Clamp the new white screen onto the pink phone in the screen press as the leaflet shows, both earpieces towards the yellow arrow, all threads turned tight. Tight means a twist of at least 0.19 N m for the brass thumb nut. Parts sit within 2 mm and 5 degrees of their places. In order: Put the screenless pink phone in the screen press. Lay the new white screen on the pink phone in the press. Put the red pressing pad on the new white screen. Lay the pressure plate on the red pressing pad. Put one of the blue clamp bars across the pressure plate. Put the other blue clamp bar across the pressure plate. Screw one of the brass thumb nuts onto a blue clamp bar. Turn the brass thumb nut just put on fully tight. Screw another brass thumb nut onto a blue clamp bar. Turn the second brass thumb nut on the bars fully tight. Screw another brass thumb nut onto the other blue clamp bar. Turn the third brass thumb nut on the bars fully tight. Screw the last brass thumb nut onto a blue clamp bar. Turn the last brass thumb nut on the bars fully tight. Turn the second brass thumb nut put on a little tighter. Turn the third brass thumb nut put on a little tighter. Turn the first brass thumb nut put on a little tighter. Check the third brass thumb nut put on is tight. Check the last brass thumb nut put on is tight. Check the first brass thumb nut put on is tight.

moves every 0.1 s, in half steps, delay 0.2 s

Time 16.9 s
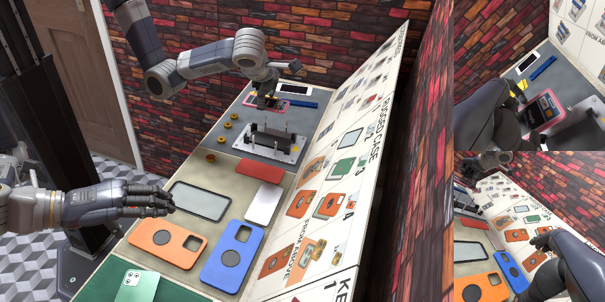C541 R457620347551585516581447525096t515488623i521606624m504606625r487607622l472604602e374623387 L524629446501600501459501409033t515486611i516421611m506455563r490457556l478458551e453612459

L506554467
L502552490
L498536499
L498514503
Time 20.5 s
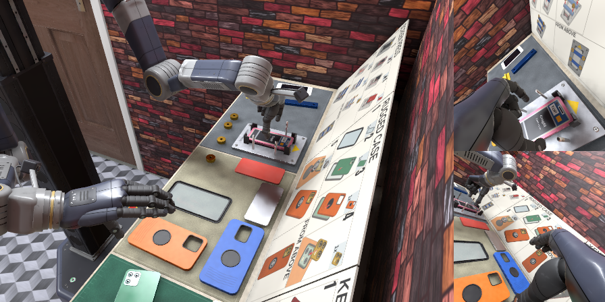C541 R457620347551585516581447525096t515488623i521606624m504606625r487607622l472604602e374623387 L525636437500600500457500409046t515495622i515412623m506456574r490459566l478460559e454611455

hold
hold
hold
L503482519500500493500t500508502i499491503
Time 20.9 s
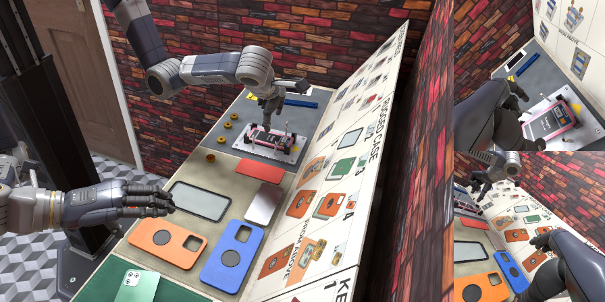C541 R457620347551585516581447525096t515488623i521606624m504606625r487607622l472604602e374623387 L525633437500600500457500410046t515495622i515412623m506456574r490459566l479461560e454610455

L510466541497498483500t502514502i500483502
L516466567495498469500t503514501i500485500
L521472585492498455500t500510499
L524478595490498452500
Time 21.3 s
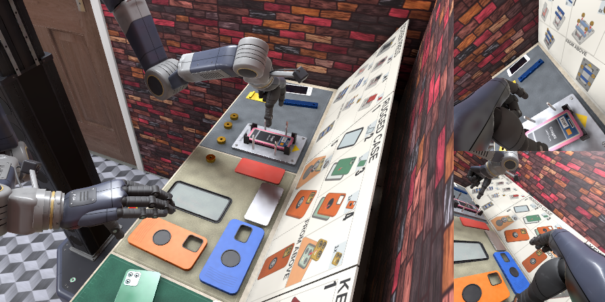C541 R457620347551585516581447525096t515488623i521606624m504606625r487607622l472604602e374623387 L528628443509600499458502409062t515505624i515400625m506456574r490459566l479461560e453611457

L524484598490496454500i500499500
L527490597491496464500
L528494596490498476500
L532496598490498493500
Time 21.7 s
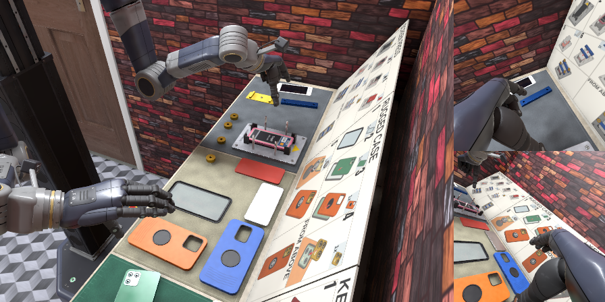C541 R457620347551585516581447525096t515488623i521606624m504606625r487607622l472604602e373623387 L535624466543590492463510408072t515512623i515394624m506456574r490459566l479461560e440620472

L534500597491498509500
L536506596493498524500
L537514594495496535500
L537524590497496542500
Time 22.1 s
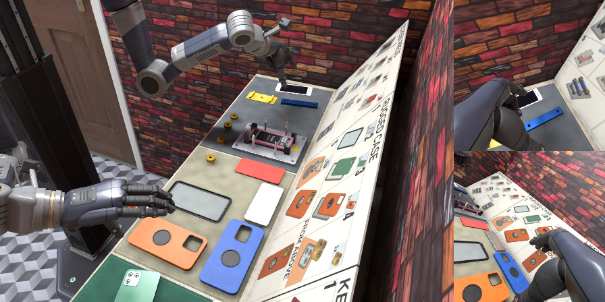C541 R457620347551585516581447525096t515488623i521606624m504606625r487607622l472604602e373623387 L543624487539591486464501407072t515512623i515394624m506456574r490459566l479461560e445619474

L534538585498498545500
L527556570500498542500
L521568551500496534500
L512564528501498523500
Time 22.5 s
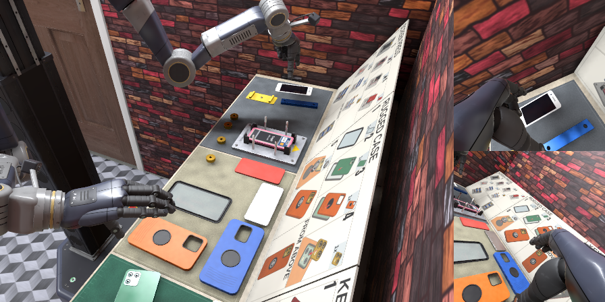C541 R457620347551585516581447525096t515488623i521606624m504606625r487607622l472604602e374623387 L549633505508599485467488406072t515512623i515394624m506456574r490459566l479461560e464610476

L504552512501498513500
L499528504501500506500
L498508499502500501500
hold
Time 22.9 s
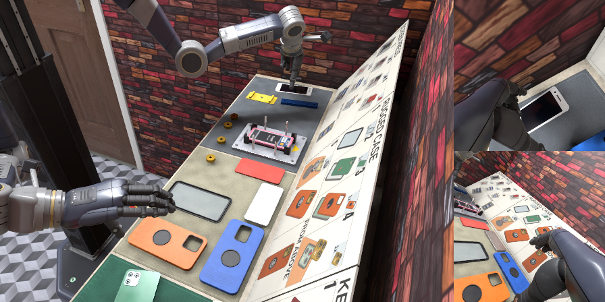C541 R457620347551585516581447525096t515488623i521606624m504606625r487607622l472604602e374623387 L551645509495599485470484406072t515512623i515394624m506456574r490459566l479461560e469607478

hold
L498512499
L498526499
L497526498
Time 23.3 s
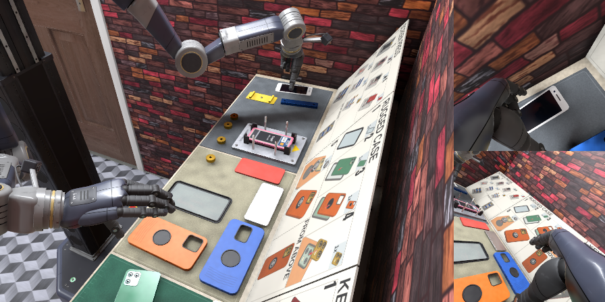C541 R457620347551585516581447525096t515488623i521606624m504606625r487607622l472604602e374623387 L551645509495599485470485406072t515512623i515394624m506456574r490459566l479461560e469607478

L496518495
L495510489
L493502485
L493496483
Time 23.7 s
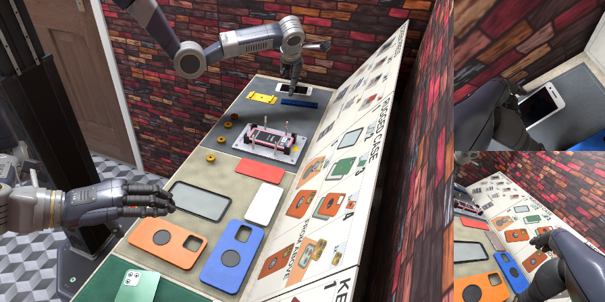C541 R457620347551585516581447525096t515488623i521606624m504606625r487607622l472604602e374623387 L550651507495599485470485406072t515512623i515394624m506456574r490459566l479461560e467608478

L493492485
L496482495
L499474502
L499480502
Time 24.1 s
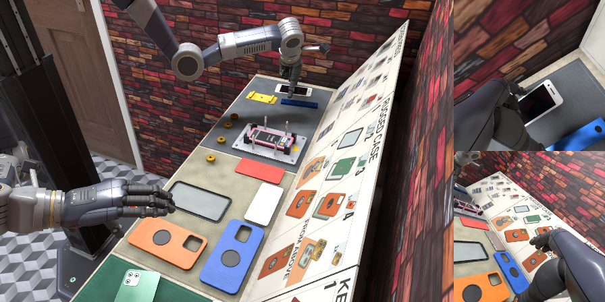C541 R457620347551585516581447525096t515488623i521606624m504606625r487607622l472604602e374623387 L549649505495599485470485406072t515512623i515394624m506456574r490459566l479461560e466609477

hold
hold
hold
L505506511508500499500t500492502i500508502
L510514521516500494500t500488502i500512502
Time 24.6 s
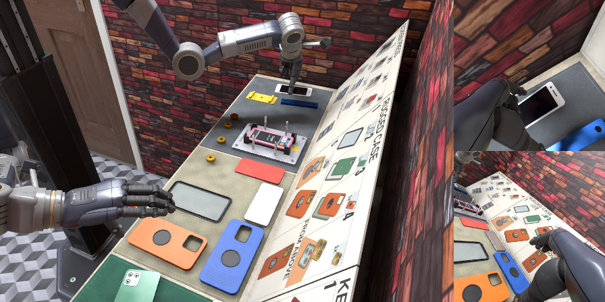C541 R457620347551585516581447525096t515488623i521606624m504606625r487607622l472604602e374623387 L550647505495599485470485406072t515512623i515394624m506456574r490459566l479461560e467608477

L512516525520500492500t500485501i500511501
L510512521519500494500t500489497i500512495
L505506513t500491493i500511490
Lt500492490i500507492
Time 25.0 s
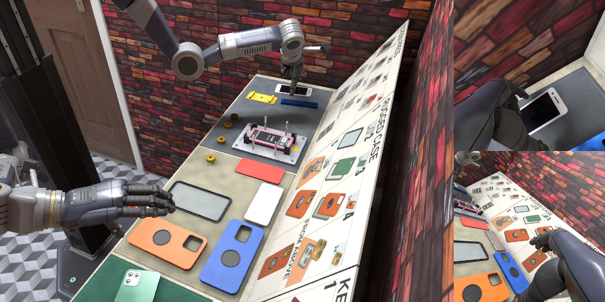C541 R457620347551585516581447525096t515488623i521606624m504606625r487607622l472604602e374623387 L552650509499600497470497405052t515499625i515407626m506456574r490459566l479461560e466609478

L497498500501500498500t500497494i500504492
Lt500496493i500502495
Lt500497499i500504499r500500499
Lt500498496i500500499r500501500
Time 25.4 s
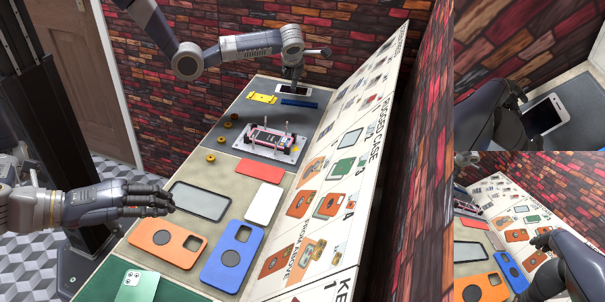C541 R457620347551585516581447525096t515488623i521606624m504606625r487607622l472604602e374623387 L553650511500600500470500405038t515490616i515417615m506456574r490459566l479461560e466609478

hold
hold
hold
L499512502
L499524502500498500500
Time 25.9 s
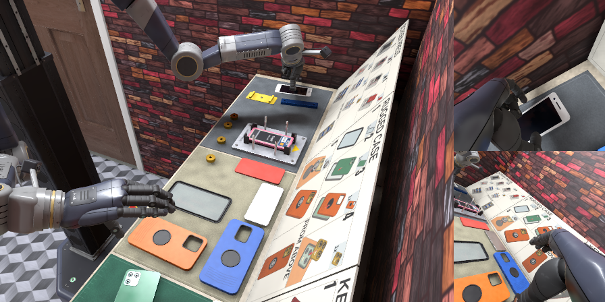C541 R457620347551585516581447525096t515488623i521606624m504606625r487607622l472604602e374623387 L553650511500600500470500405035t515488612i515418613m506456574r490460566l479461560e466609478

L499526502
L498520499
L498512499
hold
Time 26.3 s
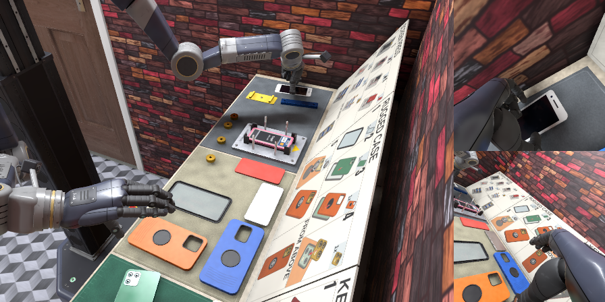C541 R457620347551585516581447525096t515488623i521606624m504606625r487607622l472604602e374623387 L553655511500600500471500404036t515488612i515418613m506456574r490460566l479461560e466609478

hold
hold
Lt501495495i501505495
hold
L497504500i501505496
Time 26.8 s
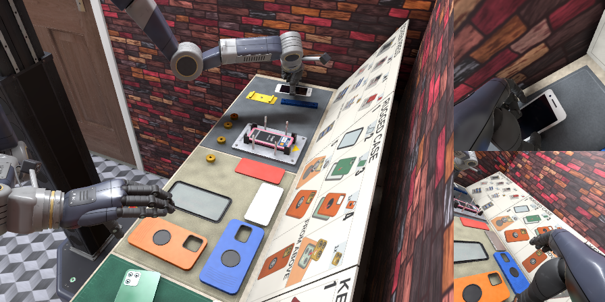C541 R457620347551585516581447525096t515488623i521606624m504606625r487607622l472604602e373623387 L553655511500600500471500404035t515488611i515418612m506456574r490460566l479461560e466609478

Lt499500501i500503500
Lt499498501i501506499m500500498r500499498l500500498
Lt499497501i501507499m500500497r500500497
L498494499l501500497
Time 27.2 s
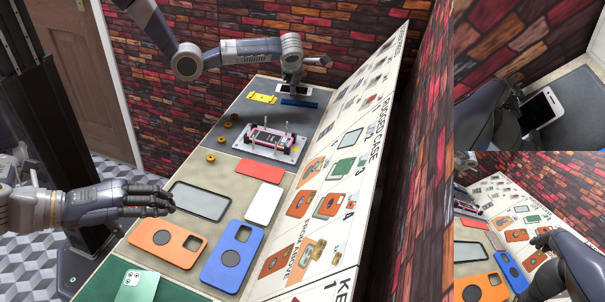C541 R457620347551585516581447525096t515488623i521606624m504606625r487607622l472604602e373623387 L553656511500600500471500404032t516485608i516419609m506456574r490460566l479461560e466609478

L498484499m500500497r500500497
L498472499t500495499m500500497r500500497l501499497
L497460500
L497454500i500504499m500500497r500500497l500500498
